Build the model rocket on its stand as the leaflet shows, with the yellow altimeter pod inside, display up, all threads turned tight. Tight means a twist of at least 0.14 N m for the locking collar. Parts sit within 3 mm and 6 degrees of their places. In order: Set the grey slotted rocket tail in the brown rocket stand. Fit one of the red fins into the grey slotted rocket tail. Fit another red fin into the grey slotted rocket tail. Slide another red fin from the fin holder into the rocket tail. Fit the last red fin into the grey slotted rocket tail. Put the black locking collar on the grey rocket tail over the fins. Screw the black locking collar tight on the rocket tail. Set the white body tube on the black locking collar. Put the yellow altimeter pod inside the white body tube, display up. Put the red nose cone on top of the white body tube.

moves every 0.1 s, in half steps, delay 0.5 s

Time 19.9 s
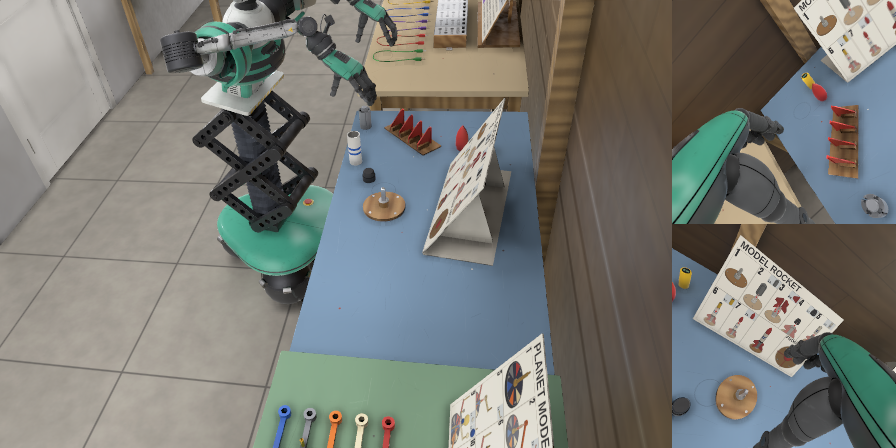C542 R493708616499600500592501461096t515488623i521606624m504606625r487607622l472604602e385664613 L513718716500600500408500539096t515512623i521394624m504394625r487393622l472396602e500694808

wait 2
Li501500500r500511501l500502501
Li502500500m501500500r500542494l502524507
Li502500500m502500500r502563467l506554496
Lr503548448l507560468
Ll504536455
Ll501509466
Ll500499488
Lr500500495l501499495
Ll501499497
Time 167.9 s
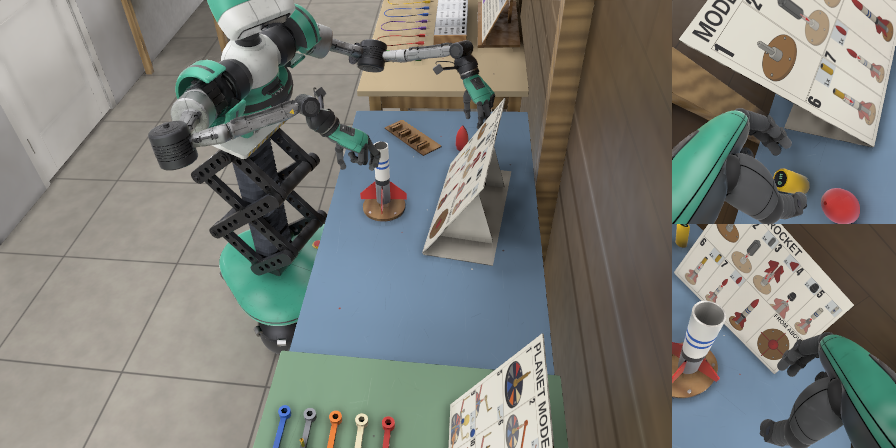C542 R489734565501600501600500490059t515510625i523583626m507584626r490540566l479539560e383689543 L591767659499600500449500586052t515487625i524420625m506420625r490460566l478461560e512734723

R487502480 L499502502500500500500
R498500496
L500500500
hold
L500508503
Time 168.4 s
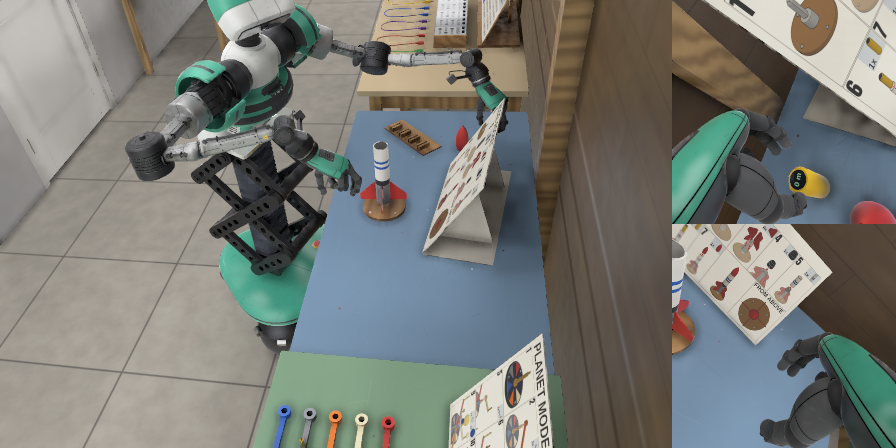C542 R477735546500600501600500491059t515510625i523583626m507584626r490540566l479539560e369695545 L597772658500600500442500582052t515487625i524420625m506420625r490460566l478461560e513734719

L501524511
L500536513
L501538508
L500528503
hold
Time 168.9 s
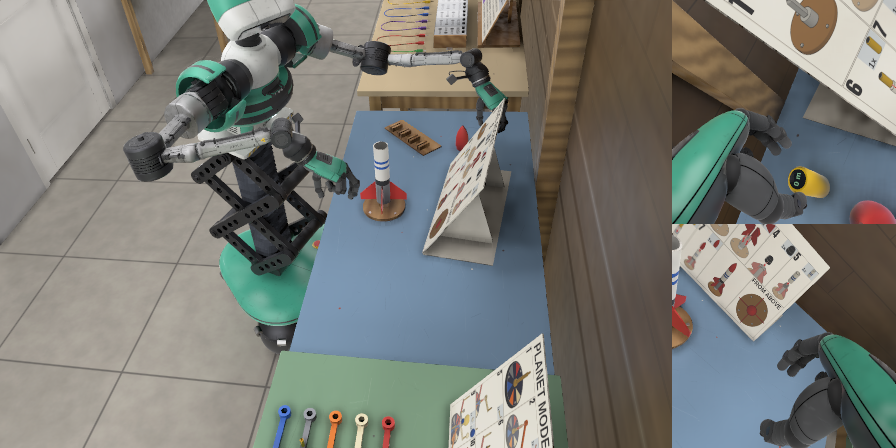C542 R477735545500600501600500490059t515510625i523583626m507584626r490540566l479539560e369695545 L597773659500600500442500582052t515487625i524420625m506420625r490460566l478461560e512734719

L500502500
hold
hold
Lt500494500i500505500m500505500
hold
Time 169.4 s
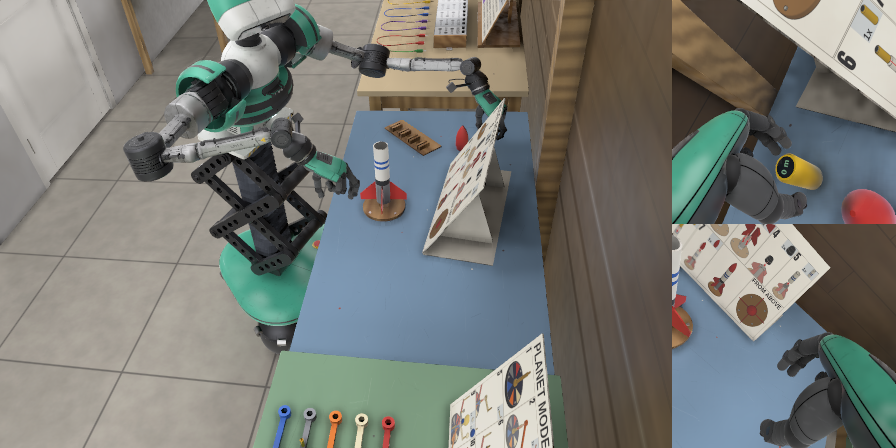C542 R477736545500600501600500490059t515510625i523583626m507584626r490540566l479539560e369695545 L597781660500600500442500582052t515487625i524420625m506420625r490460566l478461560e511736719

Lt500494500i500505500m500505500
Lt500495500i500505500m500505500
Lt500496500i500505500m500505500
Lt500496500i500504500m500505500
Lt500496500i500504500m500505500
Lt500495500i500504500m500505500
Lt500495500i500505500m500505500
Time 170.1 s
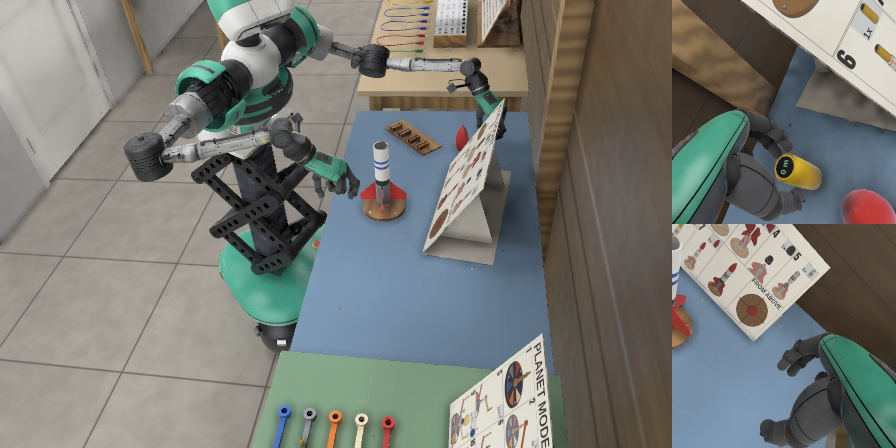C542 R477736545500600501600500490059t515510625i523583626m507584626r490540566l479539560e369695545 L598781660500600500442500582040t515480625i524426625m506426625r490460566l478461560e511736719

Lt500497499i500501500m500501500
Lt501492498i499502499m500502499r500500499l501499499
Lt501486496i499505498m500505497r500500497l501500497
L499482502t501485496i499507498m500507497l501500497
L497452500r500500497l501500497
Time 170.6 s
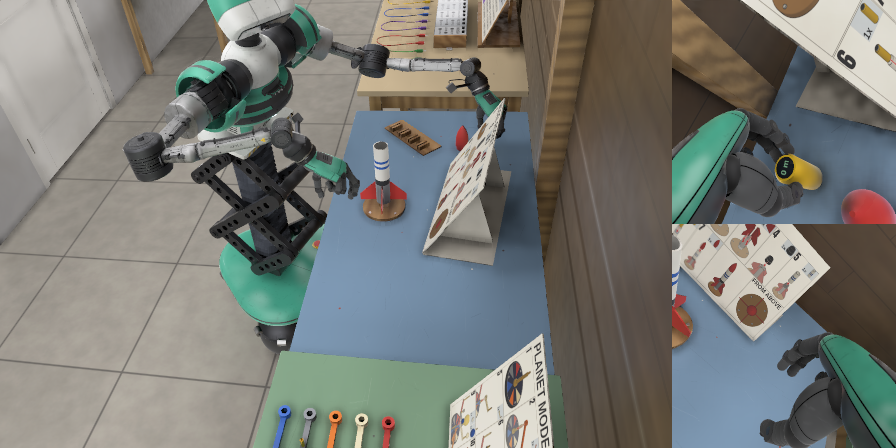C542 R477735545500600501600500490059t515510625i523583626m507584626r490540566l479539560e369695545 L598781660500600500442500582028t515475625i524432626m506433626r490460566l478461560e511736719

L497426498m500507498r500500497l501499497
L491414495
L477412490r500500497l500500498
L457420480l500500498
L438430469r500499497l500500498
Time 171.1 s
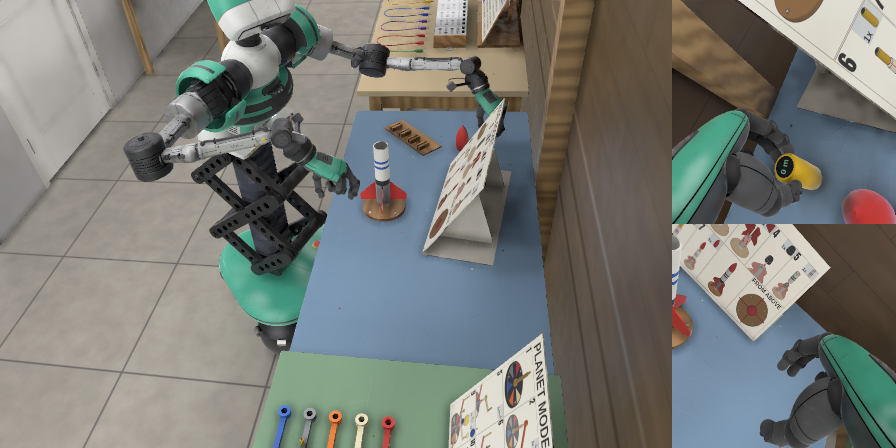C542 R477736545500600501600500490059t515510625i523583626m507584626r490540566l479539560e369695545 L597777661500600500442500582026t515473624i524432625m506433625r490460563l479461556e512735720

L421442462
L412450457
L410454456r500499499l500499499
L410454456e500498503
L409454455
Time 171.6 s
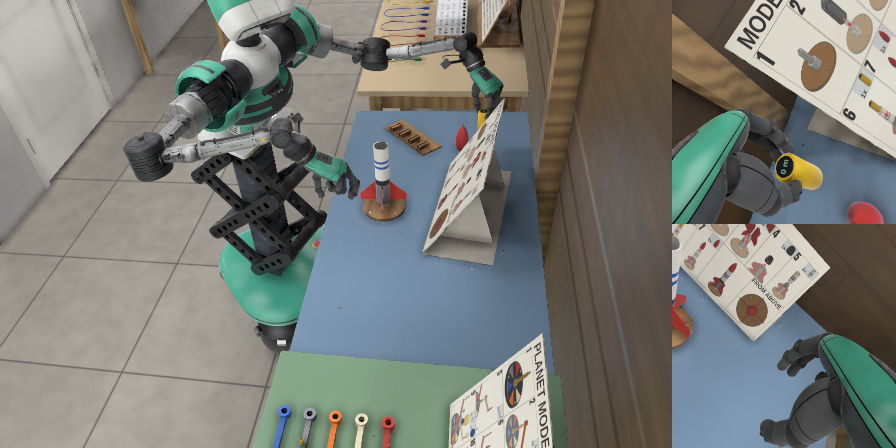C542 R477736545500600501600500490059t515510625i523583626m507584626r490540566l479539560e369695545 L589755656501600500442501582026t515473624i524432625m506433625r490460558l479460553e512732724

L410452453t500487497r499499499l500499499
L410454450
L412456447
L414456444
L417458441
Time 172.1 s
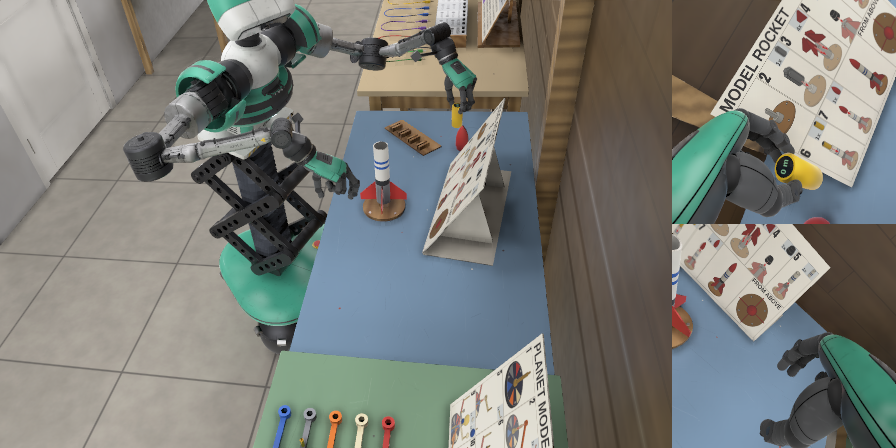C542 R477735545500600501600500490059t515510625i523583626m507584626r490540566l479539560e369695545 L565742645501600500442501582026t516473624i524432625m506433625r490459557l478459551e511734726

L418460439
L421460436
L424462431
L425464427e507464429
L425466427e507452432
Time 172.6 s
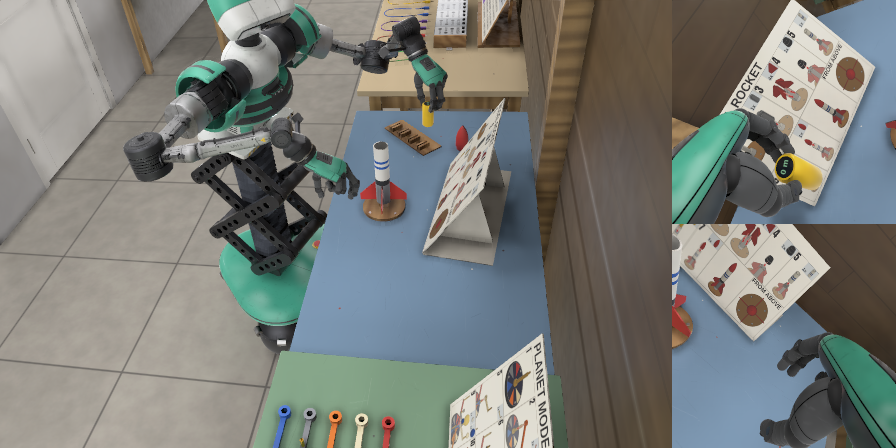C542 R477735545500600501600500490059t515510625i523583626m507584626r490540566l479539560e369695545 L542730630500600500442501582026t515474624i524432625m506433625r490458556l478458551e514732716

L427468428e506446436
L428474429e501450437
L446492443e494472452
L470522470
L490532490
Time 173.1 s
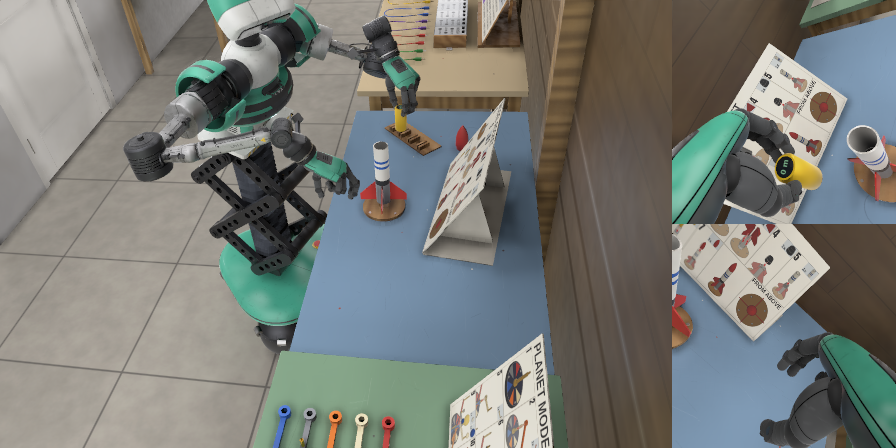C542 R477735545500600500600500490059t515510625i523583626m507584626r490540566l479539560e369695545 L521720611500600500442500582026t515474624i524432625m506433625r490458556l478458551e516724697

L497520500
hold
hold
hold
L503506502
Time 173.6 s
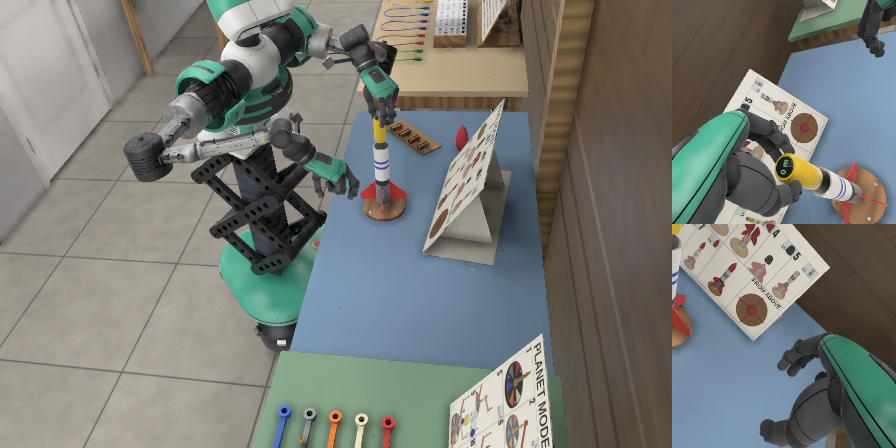C542 R477736545500600501600500490059t515510625i523583626m507584626r490540566l479539560e369695545 L509721599500600500442500582026t515474624i524432625m506433625r490458556l478458551e515719687

L505514504
L502522504498500499500
L499528502
L500538500
L500544500
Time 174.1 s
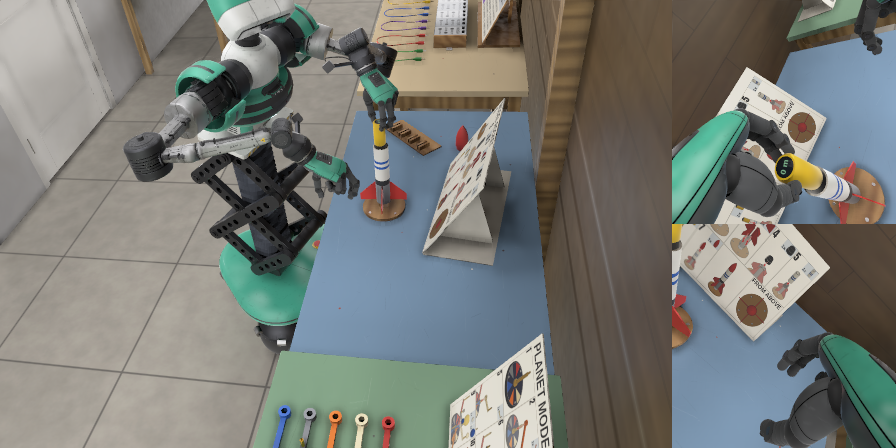C542 R477736545500600501600500490059t515510625i523583626m507584626r490540566l479539560e369695545 L509722599500600500443500582026t515474624i524432625m506433625r490458556l478458551e515720688

L499544502
L499538502
L500524500
hold
hold
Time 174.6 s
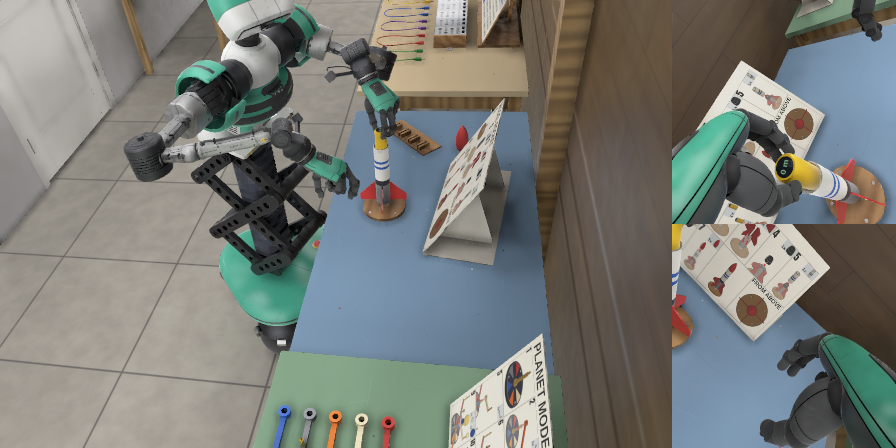C542 R477736545500600501600500490059t515510625i523583626m507584626r490540566l479539560e369695545 L509731599501600499442501582026t515474624i524432625m506433625r490458556l478458551e514726691

hold
Lt500493499i500504500m500504499
Lt499500500i500501500m500501500
Lt500501500i500499500m500499500
Lt500501500i500498500m500498500
Lt500501500i500497500m500497500
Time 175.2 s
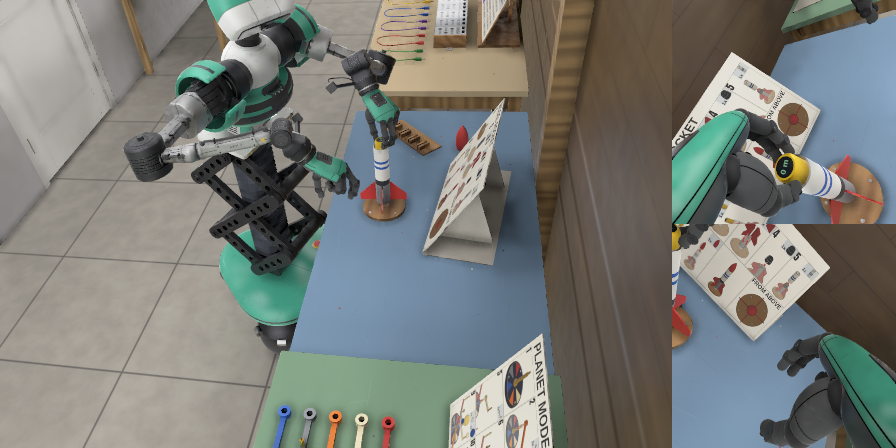C542 R477736545500600501600500490059t515510625i523583626m507584626r490540566l479539560e369695545 L509736599501600499443501582026t515474624i524432625m506433625r490458556l478458551e513729693

Lt500502500i500497500m500497500
Lt500506500i500494500m500494500r500500503l500501503
Lr500501504
Lm500496500r501503504l501502506
Lr500501505l500500503
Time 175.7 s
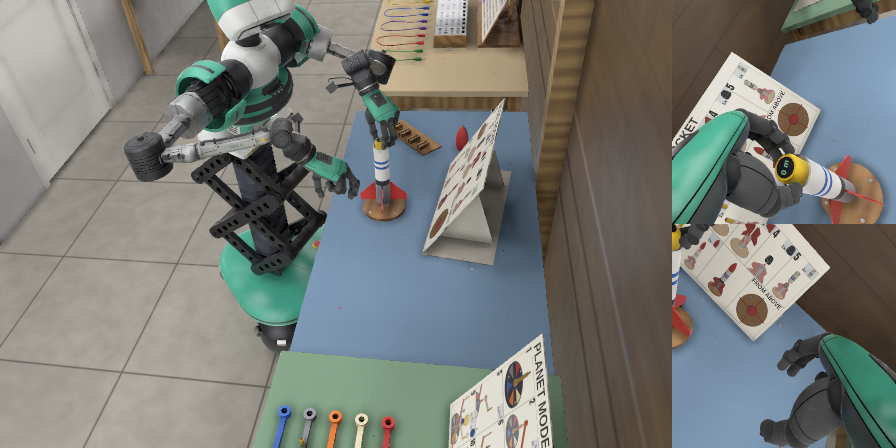C542 R477736545500600501600500490059t515510625i523583626m507584626r490540566l479539560e369695545 L509736599501600499442501582030t515476625i524430625m506431625r490458556l478458551e513728693

Lr500500504l500500503
Lr500499503
Lr500500502l500500502
Lr500500502l501500501
Ll501500501
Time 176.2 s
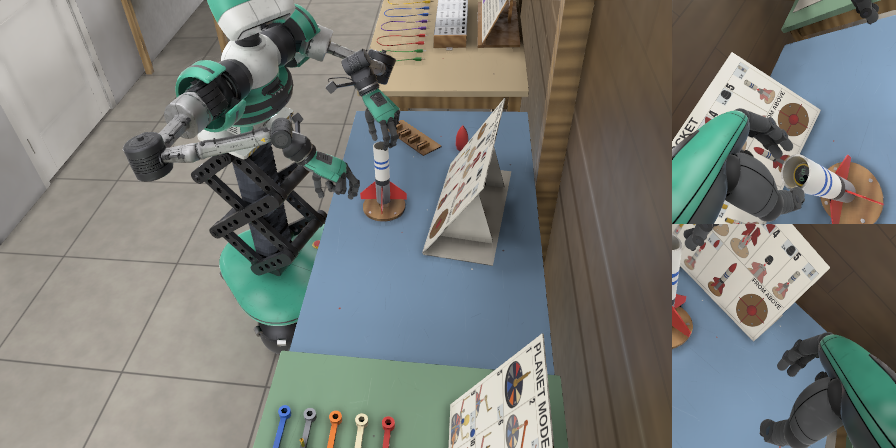C542 R477736545500600501600500490059t515510625i523583626m507584626r490540566l479539560e369695545 L509736599501600499442501582042t515482625i524424625m506424626r490460561l478460556e513728693

Lr500500501
Ll500501501
L500486503t500505500i500495500m500495500
L505464506t500508500i500492500m500492500
L521468522
L547498544
L563526562502500501500
L571536568
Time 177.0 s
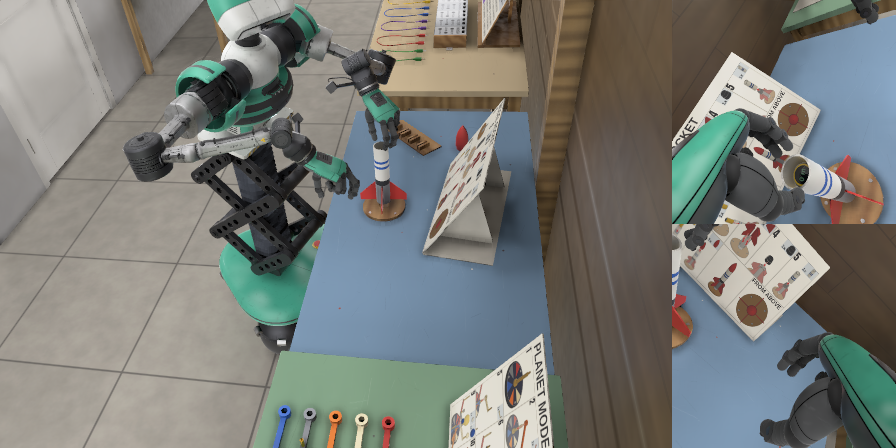C542 R477736545500600501600500490059t515510625i523583626m507584626r490540566l479539560e369695545 L509736599501600499442501582043t515482625i524424625m506424626r490460566l478461559e514728693

L573540569e499512590
L572540571
L572540571
L573542569
L573540569
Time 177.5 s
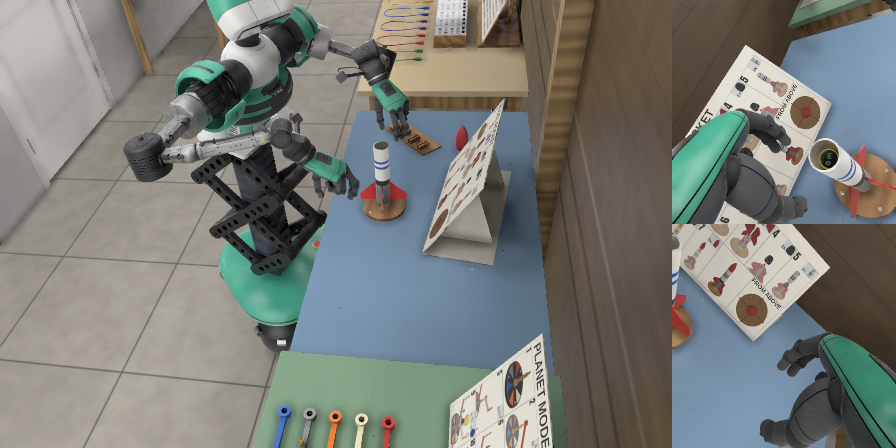C542 R477736545500600501600500490059t515510625i523583626m507584626r490540566l479539560e369695545 L520735610500600500442501582058t514489625i524416625m506416625r490460566l478461559e515729706

L573540569
L573540569
L573540569
L573540569
L573540569
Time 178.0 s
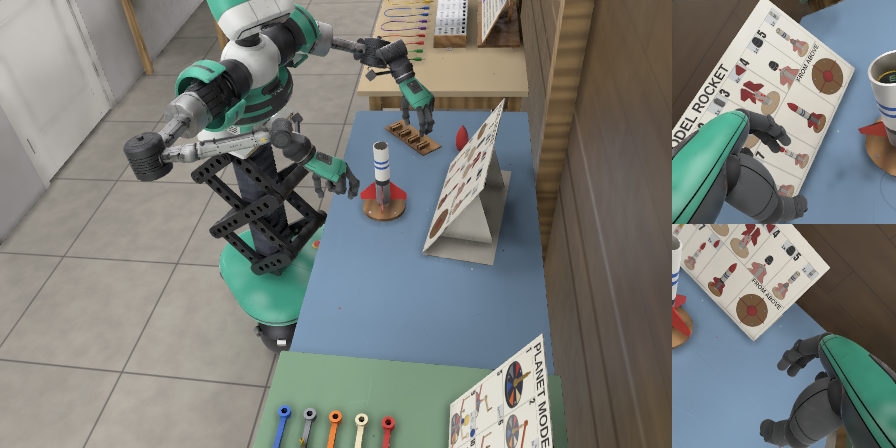C542 R477736545500600501600500490059t515510625i523583626m507584626r490540566l479539560e369695545 L540746629500600500443501582058t514490625i524416625m506416625r490460566l478461559e512731728

L573540569
L573540569
L567536564
L554530552
L537520534
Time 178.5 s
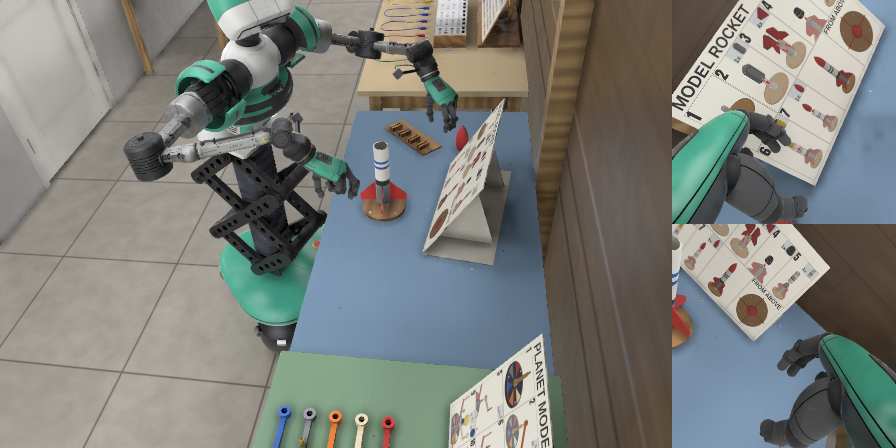C542 R477735545500600501600500490059t515510625i523583626m507584626r490540566l479539560e369695545 L560758648500600500443500582058t514490625i524416625m506416625r490460566l478461559e507730741

L516508515
hold
hold
L499520507
L502542514502500501500
